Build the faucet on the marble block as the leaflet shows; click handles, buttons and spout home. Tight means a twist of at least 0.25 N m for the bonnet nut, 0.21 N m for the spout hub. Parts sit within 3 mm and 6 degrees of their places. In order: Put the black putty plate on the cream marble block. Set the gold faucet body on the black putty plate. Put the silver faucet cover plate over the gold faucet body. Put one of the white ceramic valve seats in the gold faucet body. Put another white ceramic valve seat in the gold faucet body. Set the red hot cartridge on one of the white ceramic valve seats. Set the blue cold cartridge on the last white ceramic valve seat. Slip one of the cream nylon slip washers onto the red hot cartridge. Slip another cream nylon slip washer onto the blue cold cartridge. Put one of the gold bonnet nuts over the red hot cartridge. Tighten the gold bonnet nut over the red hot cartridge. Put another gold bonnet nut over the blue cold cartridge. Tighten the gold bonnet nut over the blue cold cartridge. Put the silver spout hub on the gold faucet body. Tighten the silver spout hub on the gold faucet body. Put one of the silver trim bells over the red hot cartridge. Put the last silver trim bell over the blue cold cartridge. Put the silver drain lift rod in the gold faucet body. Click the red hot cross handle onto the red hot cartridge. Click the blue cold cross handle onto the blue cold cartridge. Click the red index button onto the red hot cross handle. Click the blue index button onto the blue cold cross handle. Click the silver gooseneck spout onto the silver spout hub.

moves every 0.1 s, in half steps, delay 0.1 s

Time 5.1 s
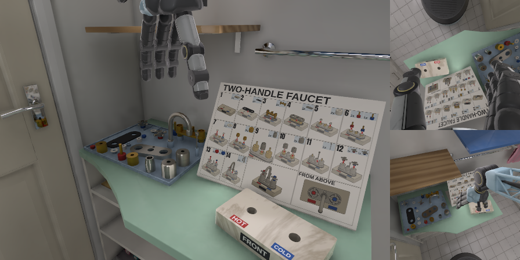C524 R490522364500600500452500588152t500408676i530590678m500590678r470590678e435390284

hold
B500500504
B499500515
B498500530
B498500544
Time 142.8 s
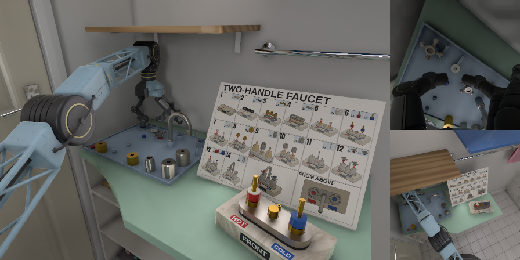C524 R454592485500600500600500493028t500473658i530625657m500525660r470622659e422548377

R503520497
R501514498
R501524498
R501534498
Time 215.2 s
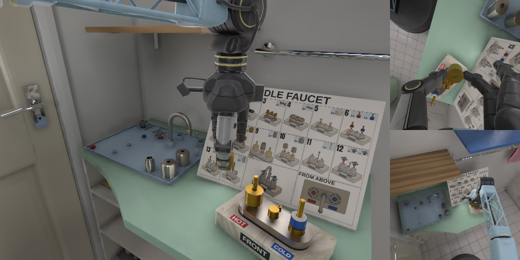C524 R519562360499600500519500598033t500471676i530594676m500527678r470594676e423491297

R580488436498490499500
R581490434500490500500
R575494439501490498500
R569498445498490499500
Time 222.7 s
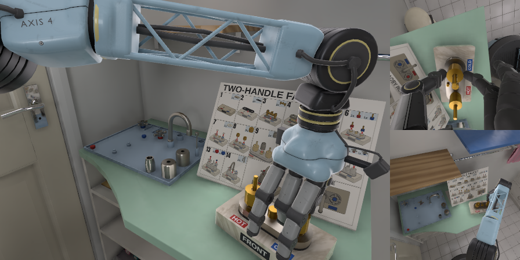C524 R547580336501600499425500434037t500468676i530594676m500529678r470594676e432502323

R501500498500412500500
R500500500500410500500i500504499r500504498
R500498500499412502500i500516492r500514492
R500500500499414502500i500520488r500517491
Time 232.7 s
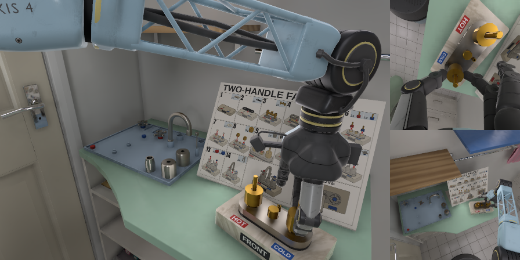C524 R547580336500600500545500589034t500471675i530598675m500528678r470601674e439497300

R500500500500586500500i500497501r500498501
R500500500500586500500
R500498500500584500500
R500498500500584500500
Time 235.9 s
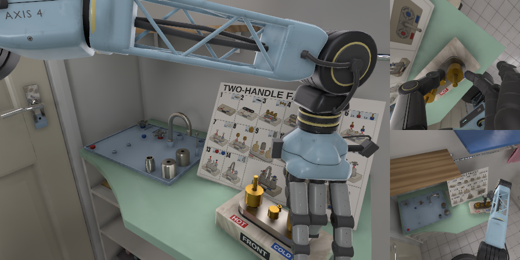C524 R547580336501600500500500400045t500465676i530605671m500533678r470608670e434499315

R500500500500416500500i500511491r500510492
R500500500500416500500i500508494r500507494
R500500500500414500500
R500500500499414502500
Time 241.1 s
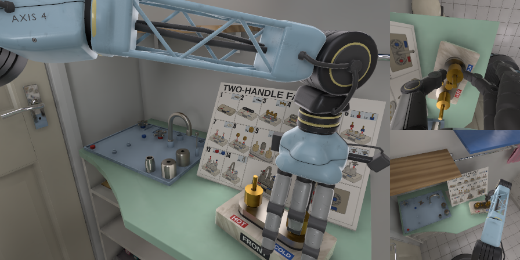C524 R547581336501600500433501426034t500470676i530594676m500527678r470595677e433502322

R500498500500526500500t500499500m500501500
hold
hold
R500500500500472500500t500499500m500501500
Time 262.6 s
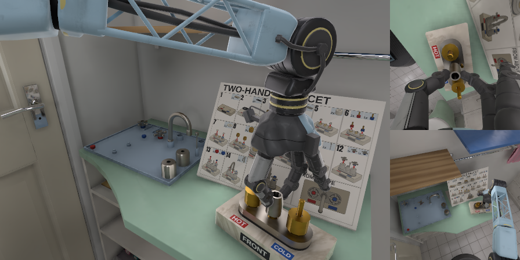C524 R539576346503600502589497545020t500477676i530607671m500521678r470606672e431494302

R500510500
hold
R500500500
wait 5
R500500500499500502500t500508497i500501500m500487495r500501499
R499500502499506504500t500502499m500497499
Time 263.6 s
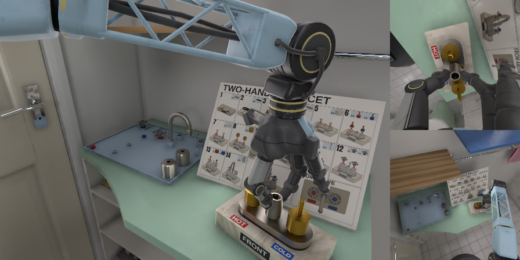C524 R539577346503600502589497545020t500477675i530607671m500521678r470606672e431494302

R499500502499534504500t500501500m500499500r500501500
R499500502499562502500t500501500i500500501
R500502500499576502500t500502499i500517487m500496499r500521484
R500502500500574500500t500503499i500508494m500494498r500514490
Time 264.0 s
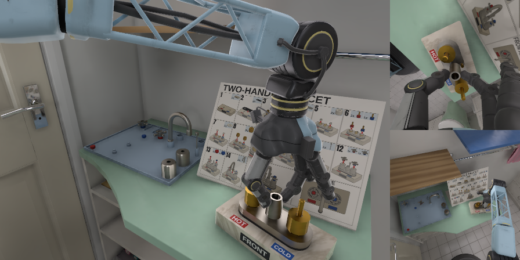C524 R539577346501600501599499515023t500476676i530609670m500522678r470605672e432495304

R500502500500546500500t500501500i500501499m500498500r500500501
R498500499500516500500t500499500i500492505m500501500
Rm500501500r500492506
R500502500500494500500t500499500m500501500r500495504
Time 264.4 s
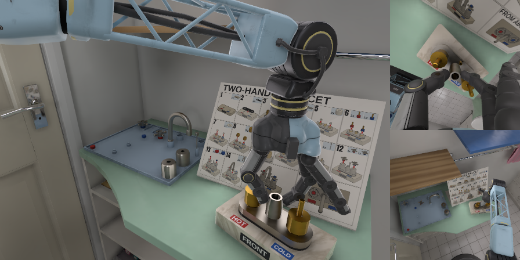C524 R539577346501600500599499486023t500476676i530608670m500522678r470611668e431495305

R500502500500464500500t500498500i500502499m500501500r500494504
R500500500500432500500t500496500i500502499m500503500
R501500498500416500500t500495500i500503498m500504500
R500500500500414500500t500497500i500505496
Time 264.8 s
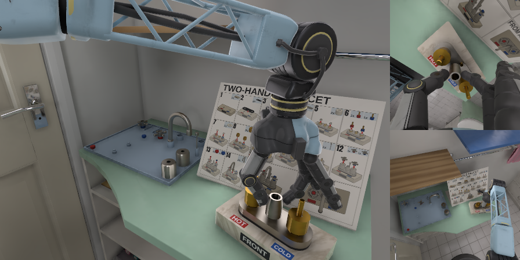C524 R539578346501600501598499520029t500473676i530603673m500525678r470604673e432495303

R500500500500416500500i500506496r500510494
R500500500500416500500i500515490r500512491
R500500500500416500500r500512492
R501500498498416499500i500517487m500499500r500514489
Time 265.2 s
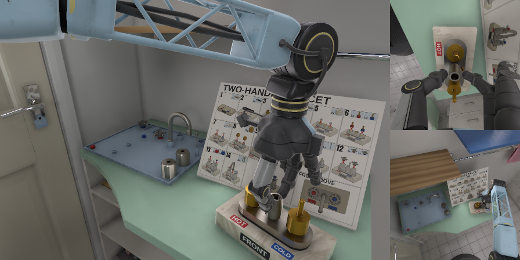C524 R539578346500600501566499575034t500471676i530610669m500528678r470612667e433495300

R501500498498418499500t500504500i500513489m500496500r500511491
R500500500500418500500t500505500i500509492m500495500
R500498500500436500500t500505500m500495500
R500498500500470500500t500502499i500503497m500497499r500500499
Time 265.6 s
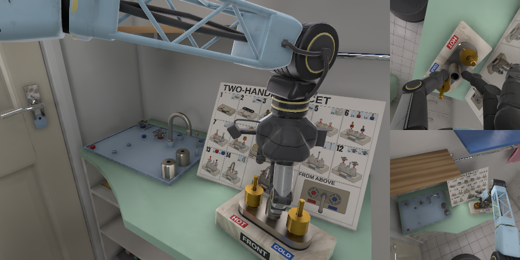C524 R539578346500600501510499600027t500474676i530621660m500524678r470624657e435494298

Rt500504498i500501499m500493497r500496503
Ri500499501r500493506
R499500502500520500500t500505499i500498501m500493498r500495504
R500500500500554500500t500505499i500498502r500494505
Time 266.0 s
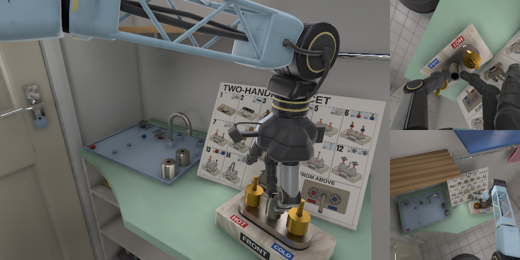C524 R539578346500600501504499600022t500476675i530619662m500521677r470620661e435494298

R500500500500576500500t500506498i500497502m500492498r500492506
R500500500500584500500t500507498i500493505m500492498r500492505
R500500500500584500500t500507498i500493505m500490497r500492505
R498500499500584500500t500508498i500492505m500489497r500492505
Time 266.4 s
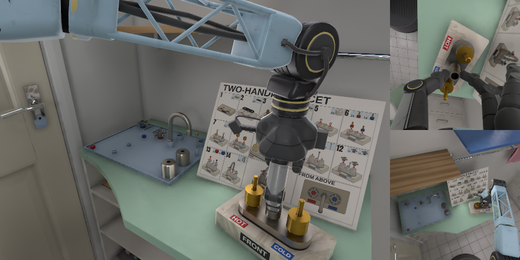C524 R539577346500600501551499586021t500476675i530615665m500521677r470612666e434495300

R498500499500584500500t500509497i500492505m500488496r500494504
R500500500500584500500t500510497i500492505m500486495r500493504
R500500500500584500500i500492505m500485495r500492504
R499500502500582500500i500493504r500492504
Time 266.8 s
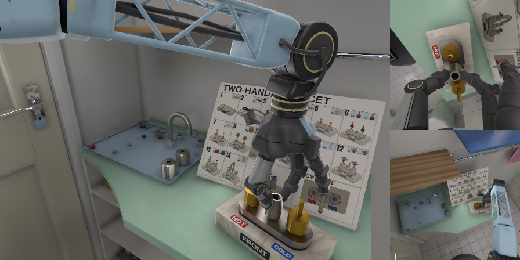C524 R539578346501600500592499539021t500477675i530606671m500521677r470604672e433495302

R499500502500576500500t500507498i500497502m500489497r500496502
R500500500500548500500t500502499i500502499m500496499r500502499
R500500500500518500500t500499500i500504498m500501500r500505498
hold
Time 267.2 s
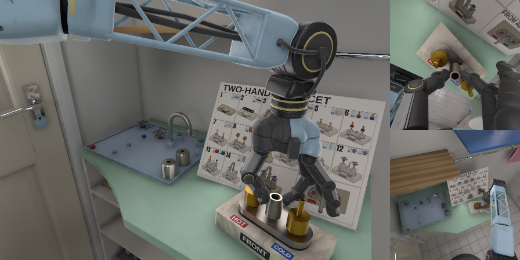C524 R539578346501600500599499487022t500476675i530602674m500521678r470599674e432495305

R500500500500494500500t500499500m500501500
R500500500500464500500t500499500i500501499
R500502500500432500500t500497500m500503500
R500502500500418500500t500496500m500504500
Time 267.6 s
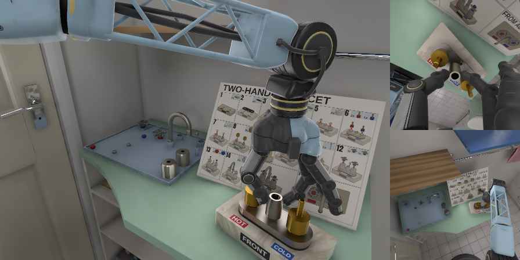C524 R539578346501600500600499505025t500475676i530604672m500523678r470602673e432495304

R500500500500414500500t500496500
R500500500500416500500t500498500i500505497r500505497
R500500500499416502500i500512492r500513491
R501500498499416502500i500515489r500516489
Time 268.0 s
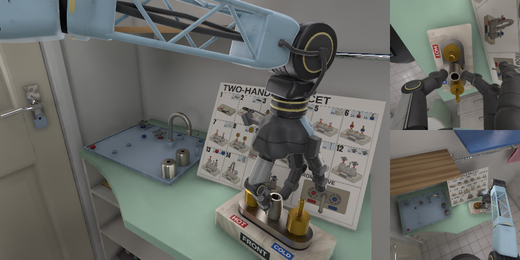C524 R539578346501600501577499564032t500471676i530607670m500527678r470605671e434495301

R500500500500416500500i500516488r500517487e504500495
R498498499500416500500t500503500m500497500
R500500500500416500500t500504500m500496500
R503500499500436500500t500504500m500496500
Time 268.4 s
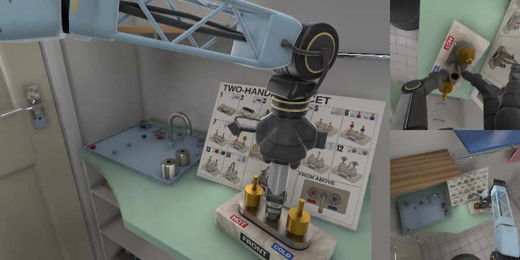C524 R539578346500600501531499595032t500472676i530624658m500526678r470622659e434495300

R500500500500470500500t500500501m500500501
Rt500503499i500498501m500495498r500499501
R500500500500502500500t500504499i500496503m500493498r500497503
R500500500500522500500t500505499i500495504m500492498r500495504
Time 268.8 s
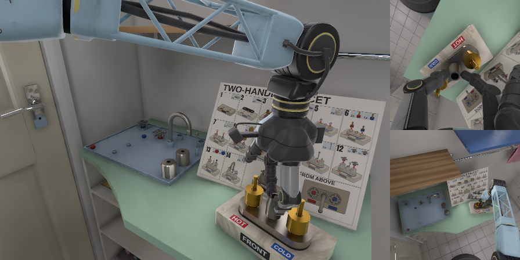C524 R539578346500600501502499600026t500474676i530624658m500523678r470624657e435495298

R500500500500554500500i500498501m500494499r500494505
R500500500500576500500t500505499i500501499r500494505
R500500500500584500500r500495504
R500500500500584500500t500506498i500503497m500493498r500494505
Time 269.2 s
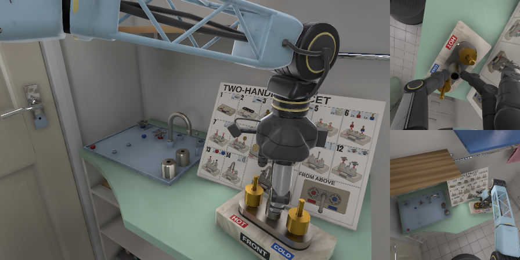C524 R539578346500600501543499590022t500476676i530614666m500521678r470617663e434495300

R500500500500584500500i500502498m500492497r500493505
R500500500500584500500t500507498i500502499m500490497r500493504
R497500501500584500500i500502498m500489497r500495503
R498500499500584500500t500508497i500501499m500489496r500494503
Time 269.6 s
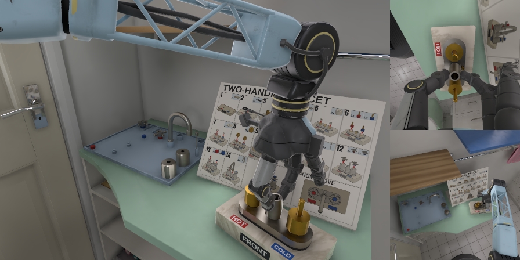C524 R539578346500600500589499546021t500476676i530613667m500521677r470609669e433495303

R500500500500584500500t500509497i500498501m500487496r500494504
R500500500500578500500t500507498i500496503m500489497r500495503
R500500500500548500500t500502499i500499501m500497499r500501499
R497500501500516500500t500499500i500502499m500501500r500505497
